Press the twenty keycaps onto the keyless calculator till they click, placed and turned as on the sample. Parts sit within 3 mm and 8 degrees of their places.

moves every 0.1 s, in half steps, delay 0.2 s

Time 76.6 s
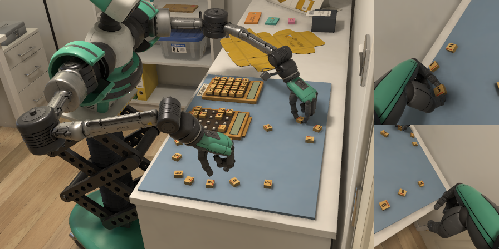C533 R504671464500600500597499526015t514526625i515568625m507544574r490540566l479539559e400636470 L580701562501600500433501574009t515472624i515438626m507456574r490460566l479461559e515645649

Lt501486496m500500497r500500497
L498496500t501486496i502513496m500500497r500500497l501499497
L488478501500498500500m500500497r500500497
L474458502500494502500m500500497l500500498
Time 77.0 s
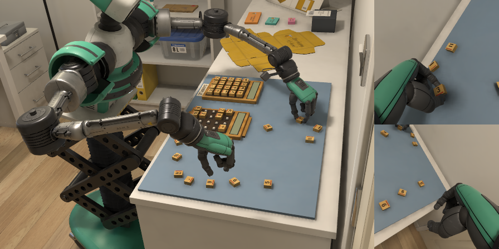C533 R504671464500600500597499526015t514526625i515568625m507544574r490540566l479539559e400636470 L580701563501600500433500574008t515470624i516439625m507456571r490460563l479461557e515645649

L454450504500490502500i502514495m500500497r500500497l500500498
L431454505500486500500e497466542
L411462506500484500500t502487496m500500497r500499497l500499498e496466544
L395468507502482502500e494470538
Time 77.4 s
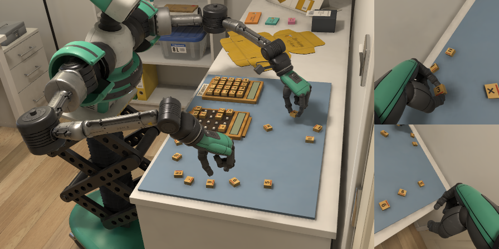C533 R504671464500600501597499526015t514526625i515568625m507544574r490540566l479539559e400636470 L573693563500600500429500570007t515470624i516439625m507456567r490460560l479460554e515641653

L379476509503480503500m500500497r500499498l500499498e493478534
L368480507501480504500e494482526
L362488509501480504500e497486513
L361494509502478502500m500499499r499499499e500488498
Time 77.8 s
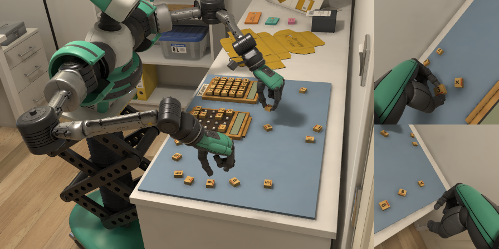C533 R504671464500600501597499526015t514526625i515568625m507544574r490540566l479539559e400636470 L550687564500600501420499560008t515470624i516439625m507456564r490459557l478459552e514635662

L362502509503478503500e503492485
L366504506501480504500e506494470
L377512507503482503500e507500459
L391518506503482503500e509504451
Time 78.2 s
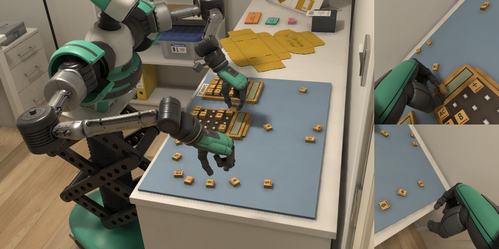C533 R504671464500600501597499526015t514526625i515568625m507544574r490540566l479539559e399635470 L521687566498600501412498547008t515470624i516439625m507455563r490458556l478459551e514633663

Re500494500 L409520504501484504500e507508451
L427526504502488502500e506514454
L451526503502490502500e502514463
L470528503500492502500e501514475
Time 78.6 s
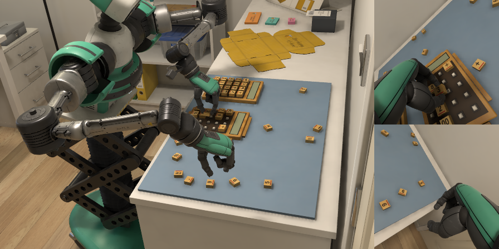C533 R504671464500600500597500526015t514526625i515568625m507544574r490540566l479539559e400635470 L500691567497600501407497536008t515470624i516439625m507455563r490458556l478459551e515634654

L486518501
hold
hold
hold
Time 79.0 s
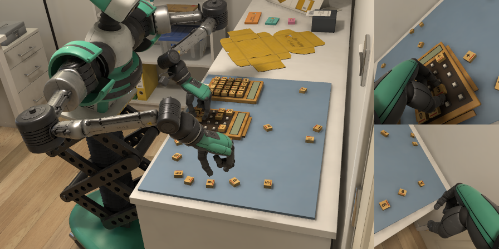C533 R504671464500600500597500526015t514526625i515568625m507544574r490540566l479539559e399634470 L495695568496600501405496532008t515470624i516439625m507455563r490458556l478459551e515636648

L500502500502498500500
L502506502t501490497i501510497r500499500
L502508502500498502500t500496499i500503499
Lt500501500i500499500r500501500
L500502500t500501500i500499500r500501500
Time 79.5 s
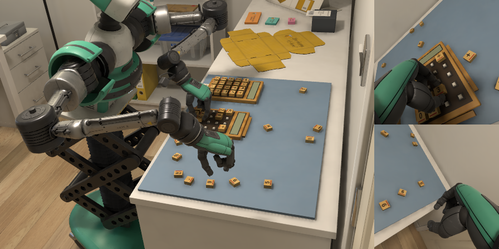C533 R504671464500600500597499526015t514526625i515568625m507544574r490540566l479539559e399634470 L495696568497600502405496531008t515470624i516439625m507455563r490458556l478459551e515636648

Lt500502500i500499500
Lt500502500i500498500
L500498500t500503500i500497500
L500488500500500502500m500500501
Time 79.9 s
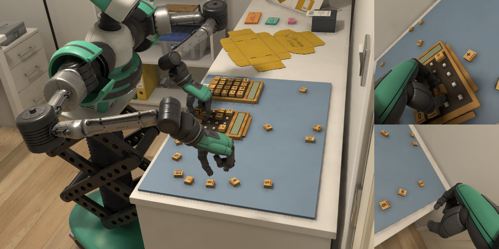C533 R504671464500600500597499526015t514526625i515568625m507544574r490540566l479539559e399634470 L495697568496600502405495530011t515472624i515437625m507455563r490458556l478459551e515637648

L498478500503500505500t500501500i500497500m500499503r500501502l501502502
L491478504505502511500m499501506r500501506l500502505
L481484506505502513500m499500506r500501505l500501504
L477492509503502514500m499502507l500500503
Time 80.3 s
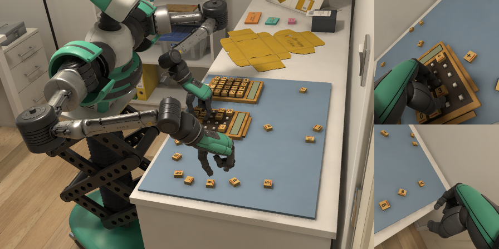C533 R504671464500600500597499526015t514526625i515568625m507544574r490540566l479539559e399634470 L495694568494600502405493530015t515475624i515434625m507454564r490459557l478459551e515636648

L479498507503502512500r500500502l501500502
L489504505502502508500m500501504r500500502
L496506501r500500502l500500502
L500512500m500500502r500500502l500500502
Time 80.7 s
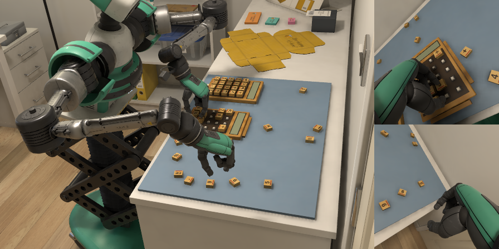C533 R504671464500600500597499526015t514526625i515568625m507544574r490540566l479539559e399634470 L490692569485599505406484531015t515474624i516432626m506456572r490460562l478460556e515636649

L500518500r500500502
L498522502i499499500r500500502
L497526503l501500501
L495526503i499495501
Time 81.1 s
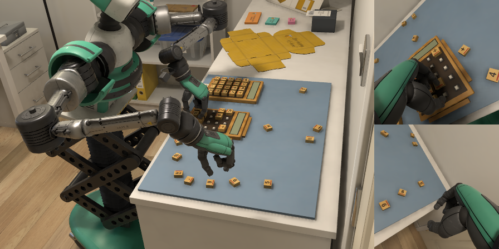C533 R504671464500600500597499526015t514526625i515568625m507544574r490540566l479539559e399634470 L490694569484599505407483532014t515474624i516435625m506457574r490460565l478461558e515637650

L495522505i499494502
L493506506i499492503
L493490504i499491503e500488498
L498478502
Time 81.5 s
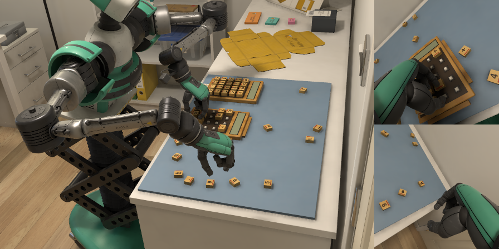C533 R504671464500600500597499526015t514526625i515568625m507544574r490540566l479539559e399634470 L491695569485599504406485532013t515474624i516437623m506457574r490460566l479461559e515638650

L504472499
L504478499i500502500
L502490500i500503499
Li500503499
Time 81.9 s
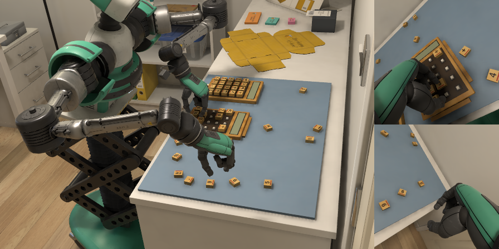C533 R504671464500600500597499526015t514526625i515568625m507544574r490540566l479539559e399634470 L490691569484598505407483532017t515474624i515429626m506457574r490460566l479461559e515635650

hold
L500496498t500501501
L502478483499494496500
L508462463498486492500t500501500
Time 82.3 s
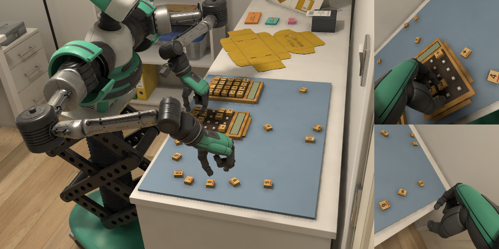C533 R504671464500600500597499526015t514526625i515568625m507544574r490540566l479539559e399634470 L491690569483598506407483532015t515474624i515432625m506457574r490460566l479461559e515635650

L514466435497478488500
L517484414497474486500
L518510406496474484500e480492392
L519534410498474484500
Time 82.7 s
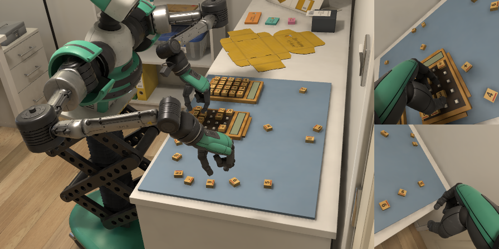C533 R504671464500600500597500526015t514526625i515568625m507544574r490540566l479539559e399634470 L493684560489599503403489521016t515475624i515432625m506457574r490460566l479461559e515632641

L515558429499478486500
L508568453498484490500
L503550479497492495500
hold
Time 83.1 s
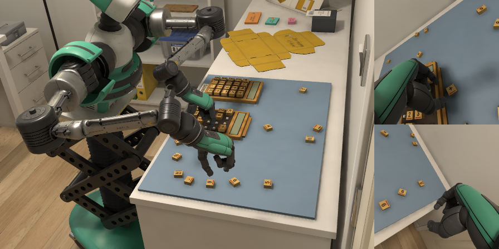C533 R504671464500600500597499526015t514526625i515568625m507544574r490540566l479539559e399635470 L497692543498600501400498504016t515476624i515432625m506457574r490460566l479461559e510633620

hold
L500500502
L500502500
L500512500
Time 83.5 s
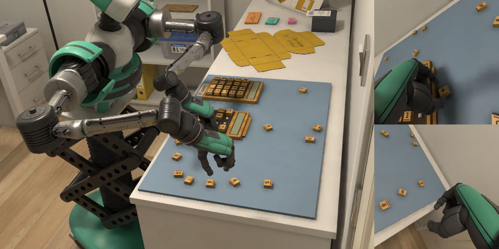C533 R504671464500600500597499526015t514526625i515568625m507544574r490540566l479539559e399635470 L497696541500600500400500502016t515476624i515432625m506457574r490460566l479461559e509637617

L500522500500498500500
L500526500
L500522500
hold
